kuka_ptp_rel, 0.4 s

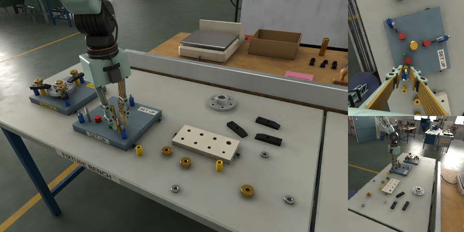R joints -24 43 100 0 37 -45, 761 321 90, 0 0 -100, 93 -37 0, 28. Torso joints 159. Base. Camera 287 -204 579, 69 43 -58, 50 -86 -5

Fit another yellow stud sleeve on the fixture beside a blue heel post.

PTP_REL {A1 2.35, A2 -4.20, A3 3.16, A4 -0.35, A5 0.95, A6 5.81}
